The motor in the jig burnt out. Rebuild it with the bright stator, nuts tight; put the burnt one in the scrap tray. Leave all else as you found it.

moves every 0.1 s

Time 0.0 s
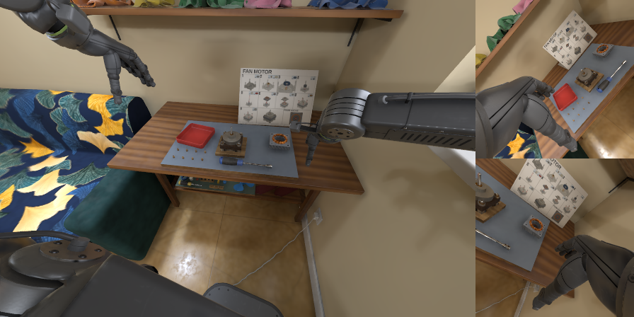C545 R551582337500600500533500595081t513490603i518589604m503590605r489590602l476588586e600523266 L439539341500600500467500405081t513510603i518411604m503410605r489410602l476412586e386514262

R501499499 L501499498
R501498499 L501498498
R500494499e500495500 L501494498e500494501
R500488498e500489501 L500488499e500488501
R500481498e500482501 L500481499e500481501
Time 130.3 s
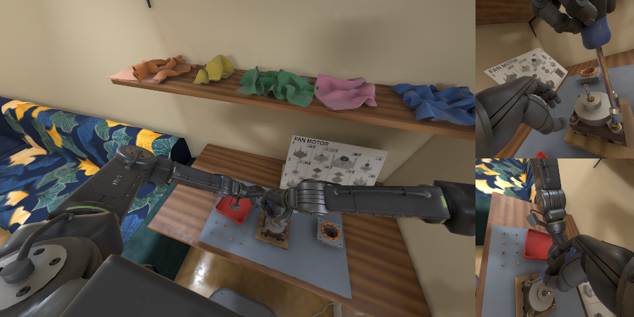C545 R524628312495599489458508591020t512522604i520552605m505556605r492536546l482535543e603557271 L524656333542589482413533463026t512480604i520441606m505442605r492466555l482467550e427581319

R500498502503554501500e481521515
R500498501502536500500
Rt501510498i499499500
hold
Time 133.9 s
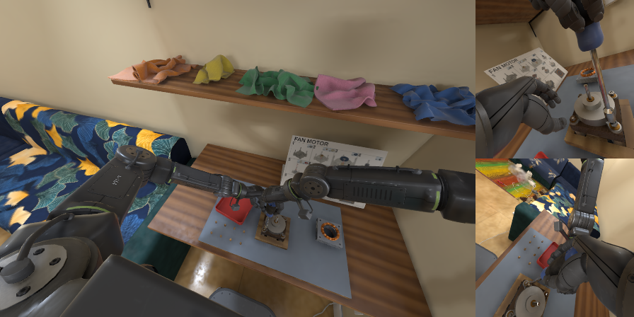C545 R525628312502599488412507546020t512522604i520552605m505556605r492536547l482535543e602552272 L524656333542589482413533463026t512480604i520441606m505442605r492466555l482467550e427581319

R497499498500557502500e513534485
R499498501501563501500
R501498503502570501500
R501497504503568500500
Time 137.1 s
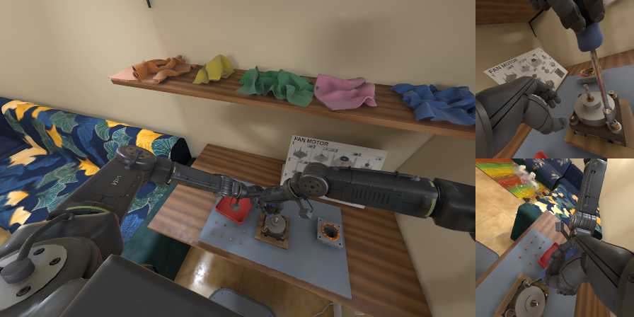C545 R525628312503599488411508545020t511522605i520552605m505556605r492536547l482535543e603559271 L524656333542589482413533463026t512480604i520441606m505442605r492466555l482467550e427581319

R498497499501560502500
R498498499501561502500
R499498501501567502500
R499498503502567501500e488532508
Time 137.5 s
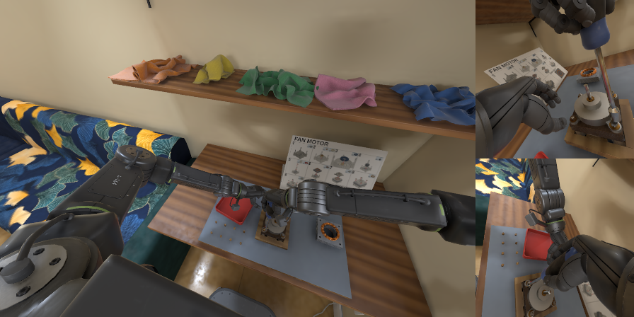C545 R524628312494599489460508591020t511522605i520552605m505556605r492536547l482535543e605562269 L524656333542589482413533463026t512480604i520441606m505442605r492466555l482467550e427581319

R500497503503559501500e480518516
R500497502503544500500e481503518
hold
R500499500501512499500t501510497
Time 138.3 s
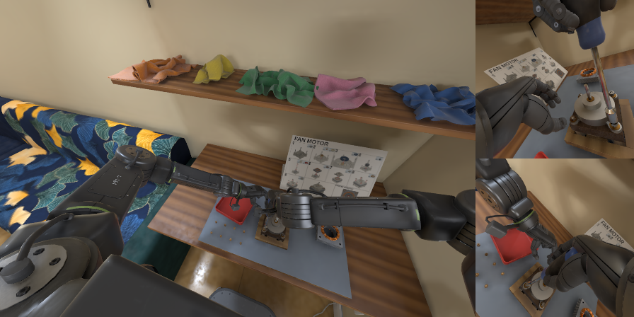C545 R524627313490599496508505600020t512522604i520552605m505556605r492536547l482535543e599566274 L524656333542589482413533462026t512480604i520441606m505442605r492466555l482467550e427581319

R497502498e498496503
R497503498500500501500e497496503
R499503498500499501500
R500502498500492500500
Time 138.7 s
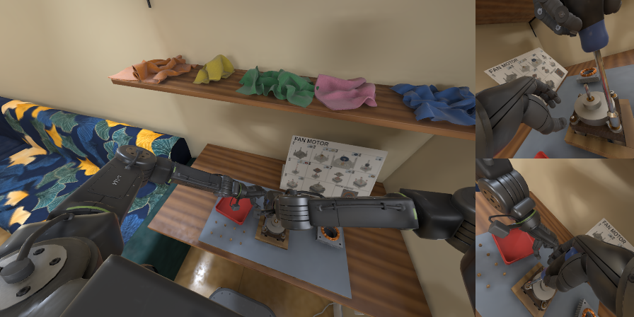C545 R523628313489599495507505600020t512522604i520552605m505556605r492536546l482535543e599565275 L525656333542589482413533462026t512480604i520441606m505442605r492466555l482467550e428581319

R500501498500482500500
R500502497499462500500e516484488
R500502496499444500500
R501502495499437500500e510461493 Le502499501
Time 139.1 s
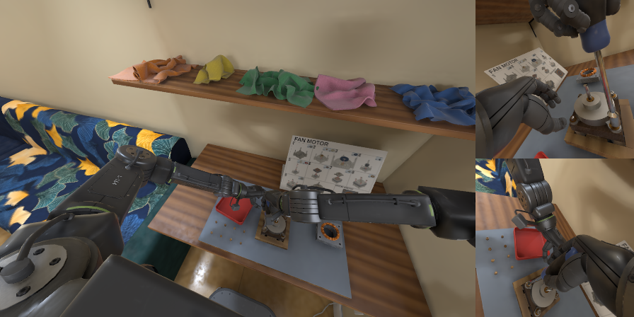C545 R523629312494599490464507593019t512523604i520552605m505557605r492536546l482535543e602560273 L525656333542589482413533463026t512480604i520441606m505442605r492466555l482467550e428581320

R502501495500439501500e500454500
R503501496500444502500e486453509
R503501499500449501500e489475508
R502501501500453501500e499511502
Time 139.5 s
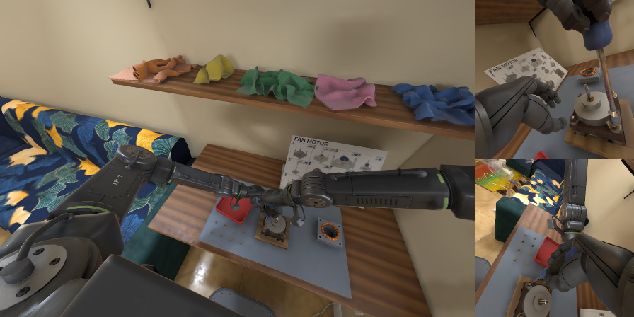C545 R524628311501599488416507554019t512523604i520552605m505557605r492536546l482535543e601546273 L525656333542589482413533463026t512480604i520441606m505442605r492466555l482467550e428581320

R501501500500454502500e506542497
R502501498499448502500
R503501497499438501500
R503501497499434501500
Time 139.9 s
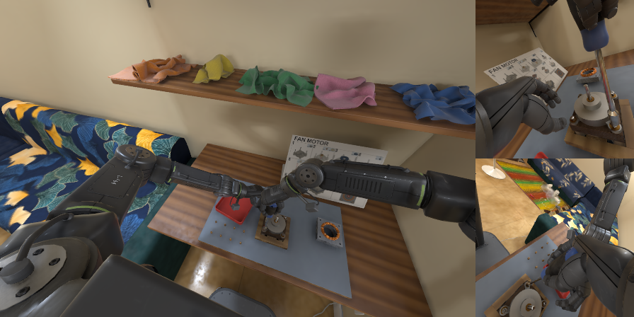C545 R525628311507599490400507498019t512522604i520552605m505556605r492536546l482535543e600558274 L524655333542589482413533463026t512480604i520441606m505442605r492466555l482467550e427581320

R501501497499439501500e471520521
R500500498499457501500
R500497498499479501500
R500496498499500501500
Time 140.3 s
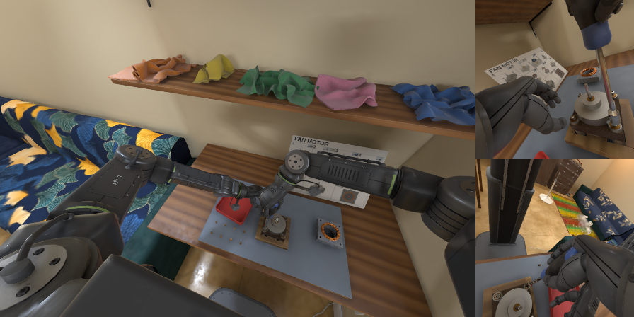C545 R526628311510599493411506455020t512522604i520552605m505556605r492536546l482535543e594563279 L525656333542589482413533462026t512480604i520441606m505442605r492466555l482467550e428581319

R499496498500516501500
R499496498500532500500e518492487
R498498499501550499500e524485482
R498498500500560500500t499509498m500493497
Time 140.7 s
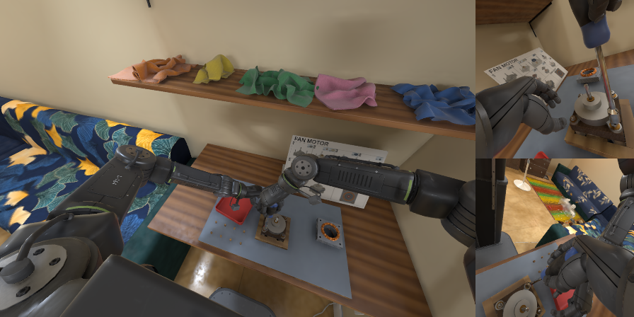C545 R525627311508599490401507492020t512522604i520552605m505556605r492536546l482535543e598561276 L524656333542589482413533462026t512480604i520441606m505442605r492466555l482467550e427581319

R497498500501561501500e518471485
R497498500501558502500e507461493
R498498499501554501500
R498498499500552502500
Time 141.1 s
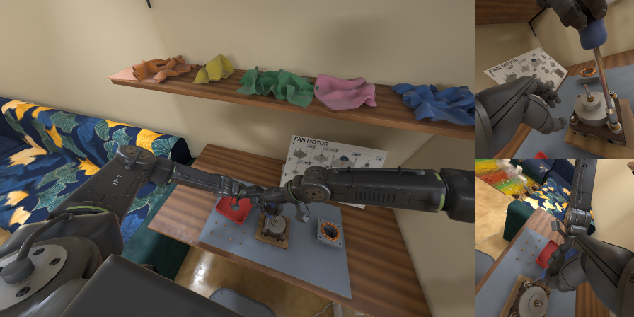C545 R524628311501599488416507554020t512522604i520552605m505556605r492536546l482535543e602550272 L524656333542589482413533463026t512480604i520441606m505442605r492466555l482467550e427581319

R497498499500552502500
R497498501501558501500
R499498503502565501500e496540503
R500498505502564501500
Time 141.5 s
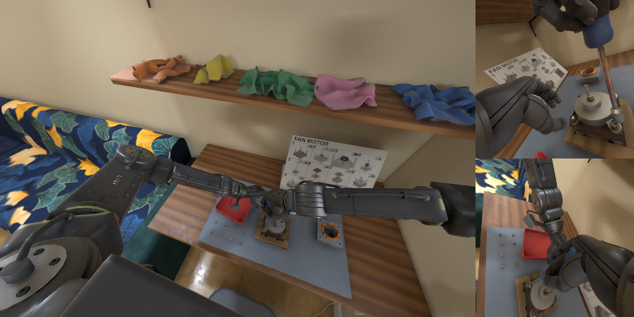C545 R523627312493599489465507593020t512522604i520552605m505556605r492536546l482535543e603556271 L524656333542589482413533463026t512480604i520441606m505442605r492466555l482467550e427581319

R500498504502555501500e483523514
R500498502502538500500e483510514
R500499500501521499500
R500499499
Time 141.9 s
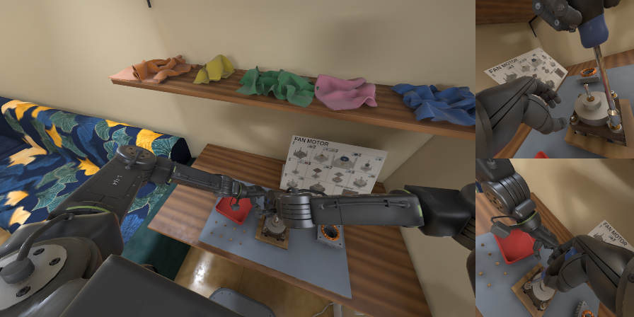C545 R523627313489599495506506600020t512522604i520552605m505556605r492536546l482535543e599562275 L525656333542589482413533462026t512480604i520441606m505442605r492466555l482467550e428581319

hold
hold
hold
R500501500
R500502501t501510498
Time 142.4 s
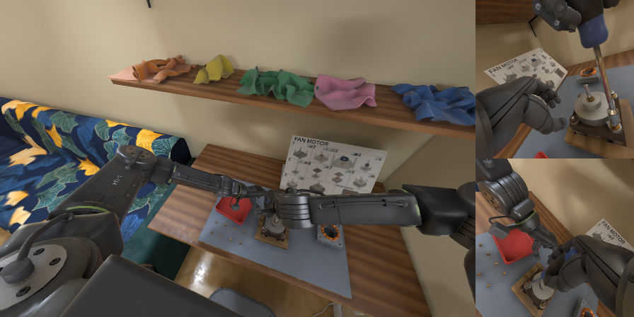C545 R523627313489599495507506600020t512522604i520552605m505556605r492536546l482535543e598562276 L524656333542589482413533463026t512480604i520441606m505442605r492466555l482467550e428581319

R500504501
R500504500501499501500
R500502499501493501500
R500501497500482500500
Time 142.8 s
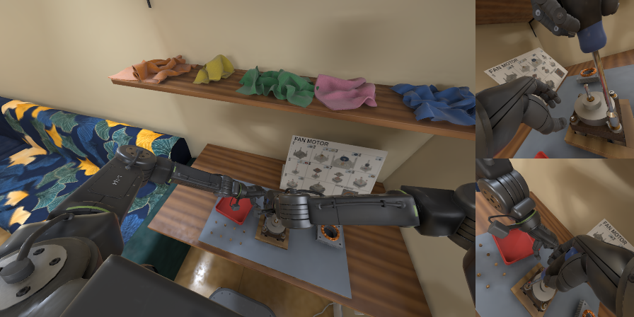C545 R523628313489599495505505600020t512522604i520552605m505556605r492536546l482535543e598563275 L525656333542589482413533463026t512480604i520441606m505442605r492466555l482467550e428581319

R500501496500462500500e514482489
R500502496499444500500e515470488 Le502499501
R501501495500439501500e509462492
R502501496500443501500
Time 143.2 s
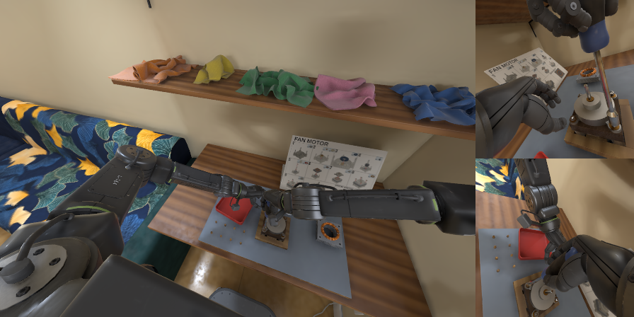C545 R523628312494599490456507590019t512522604i520552605m505556605r492536546l482535543e602555273 L525656333542589482413533462026t512480604i520441606m505442605r492466555l482467550e428581320

R502501496500449502500
R502501499500454501500e483466510
R502501501500458501500
R502501500500459501500
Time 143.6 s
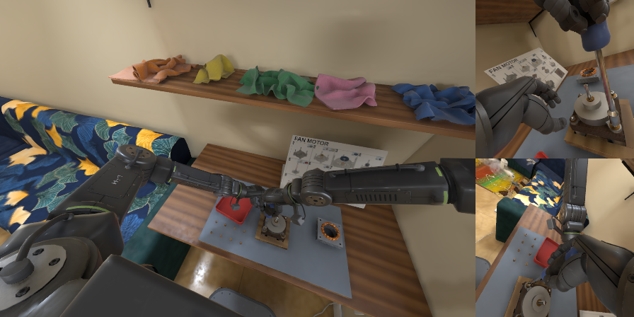C545 R524628312500599488416507554019t512522604i520552605m505556605r492536546l482535543e599543274 L525655333542589482413533462026t512480604i520441606m505442605r492466555l482467550e428581320

R501501498500459502500
R502501497499450501500e498543505
R503501497499438501500
R502501497499435501500e477530518
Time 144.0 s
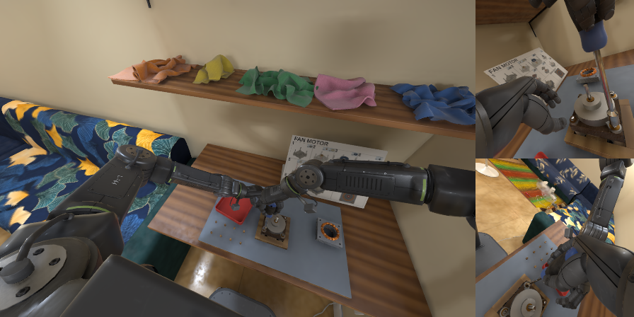C545 R525628312507599490400507504019t513523604i520552605m505556605r492536546l482535543e598555276 L524656333542589482413533462026t512480604i520441606m505442605r492466555l482467550e427581320

R502501497499441502500
R501500498499459501500
R500500498499477501500
hold
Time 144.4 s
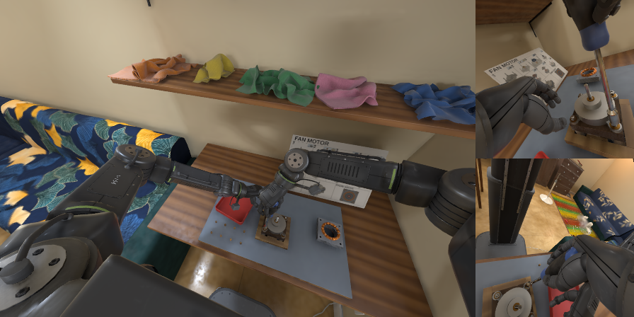C545 R526627311510599493412506453019t513522604i520552605m505556605r492536546l482535543e592559280 L525655333542589482413533462026t512480604i520441606m505442605r492466555l482467550e428581319

hold
hold
hold
R500498499500503500500
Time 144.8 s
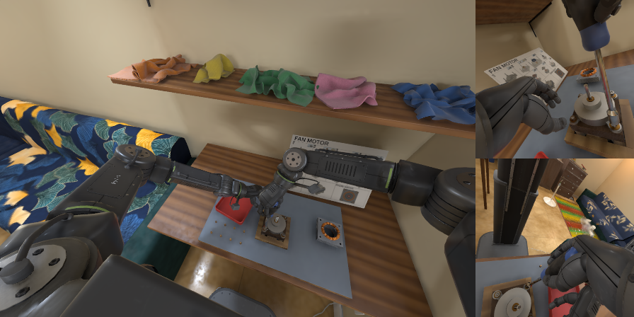C545 R525627311510599493413506451020t513522604i520552605m505556605r492536546l482535543e591560281 L524655333542589482413533462026t512480604i520441606m505442605r492466555l482467550e427581320

R500496499500508500500
R500496499500516500500t499510498i500499500
R499496498500526500500e514492490
R498497498501542500500e522486484
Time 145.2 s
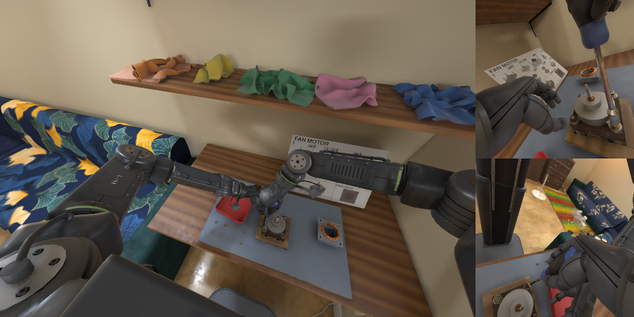C545 R525627311509599491405506469020t512522605i520552605m505556605r492536546l482535543e594559279 L524656333542589482413533462026t512480604i520441606m505442605r492466555l482467550e427581319

R498498499501556500500e523476482
R498499499501559501500
R498498500500554502500e508462491
R498498500500548502500e494453499
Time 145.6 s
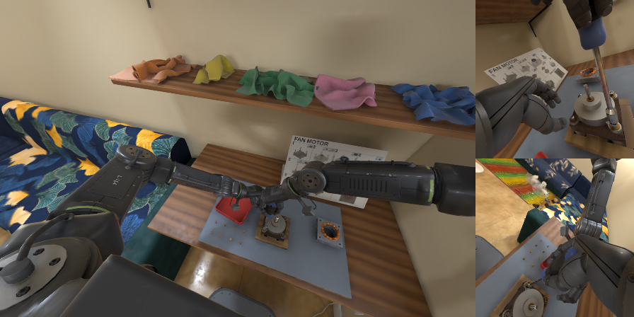C545 R524628312503599488405507531020t512522605i520552605m505556605r492536547l482535543e600550274 L524656333542589482413533463026t512480604i520441606m505442605r492466555l482467550e427581319

R498498500500544501500e490462502
R497498498500542501500e503493496
R497498498500541501500e514525491
R498499500501543501500
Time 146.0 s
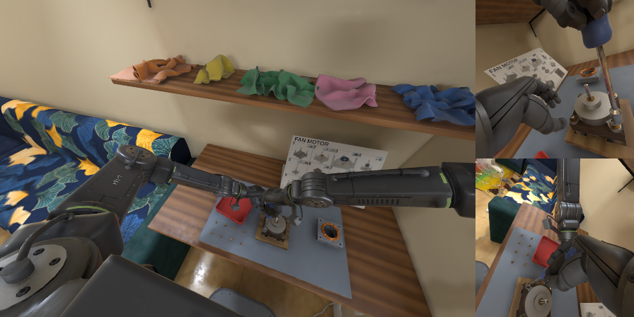C545 R524627311498599487425507566020t512522605i520552605m505556605r492536547l482535543e601545273 L525656333542589482413533463026t512480604i520441606m505442605r492466555l482467550e428581319

R501499503502551501500
R501498504502561501500e498542502
R500498505502561501500
R499498504502553500500
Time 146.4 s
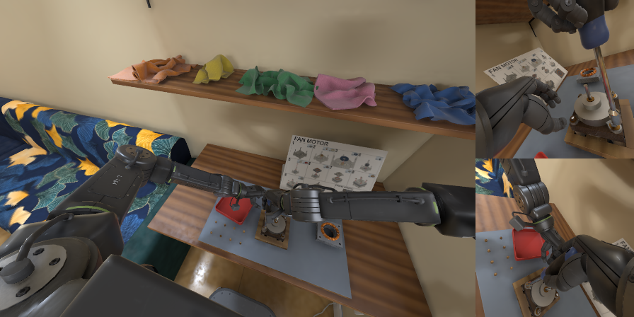C545 R523627313490599492483506598020t512522605i520552605m505556605r492536547l482535543e602558273 L524656333542589482413533463026t512480604i520441606m505442605r492466555l482467550e427581319

R499499502501536500500
R500501500
R501503499
R501504499
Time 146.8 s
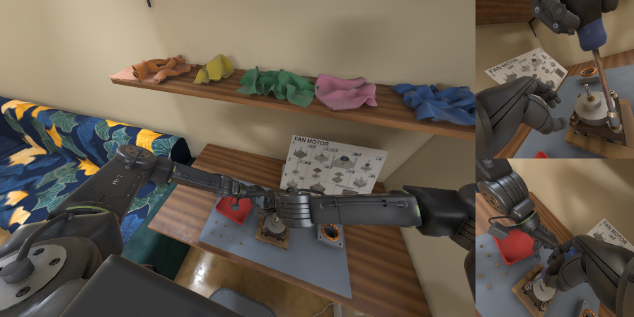C545 R523628313488599495507506600020t512522605i520552605m505556605r492536547l482535543e599563275 L525656333542589482413533462026t512480604i520441606m505442605r492466555l482467550e428581319

R501503498501494499500
R500502498501485499500
R500501497500466499500
R500502496499447500500
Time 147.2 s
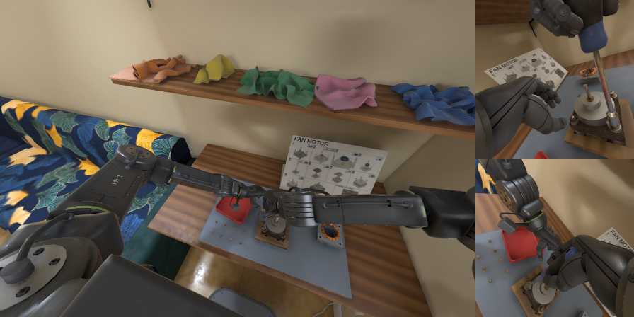C545 R523628313491599493485506599019t512522605i520552605m505556605r492536546l482535543e600562274 L525656333542589482413533463026t512480604i520441606m505442605r492466555l482467550e428581320

R501501495499438500500
R502501495500439501500
R502501496500444502500
R502501499500449501500e491474507
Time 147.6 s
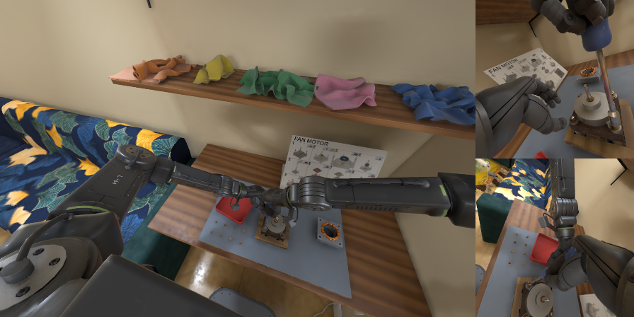C545 R523628311498599488427507568019t512523604i520552605m505557605r492536546l482535543e602551272 L525656333542589482413533463026t512480604i520441606m505442605r492466555l482467550e428581320

R502501501501452501500e496506504
R501501500500453501500
R502501498500449502500
R503501497499439502500
